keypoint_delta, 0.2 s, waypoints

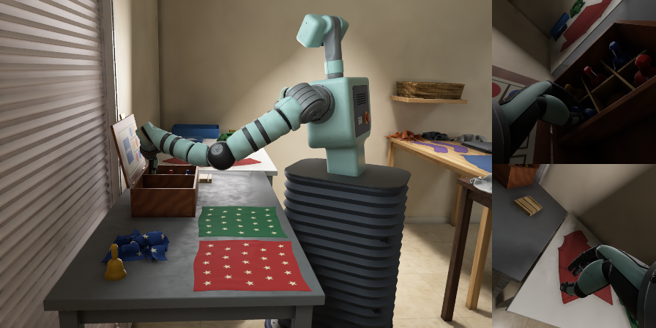R 112 290 1878, 0 100 0, -99 0 15, 23, tips 13 21 105, 18 57 105, 4 57 106. L -335 402 1406, 0 100 1, 24 1 -97, 5, tips 12 -32 105, 19 -49 104, 4 -50 103. Base. Camera 478, 1 24 97, 100 -3 0

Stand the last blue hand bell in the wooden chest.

R500500500495500501504500499t500499500i500500500m500500500 L499502500500499504502499495t499497499i500503499m500503499 B500500500
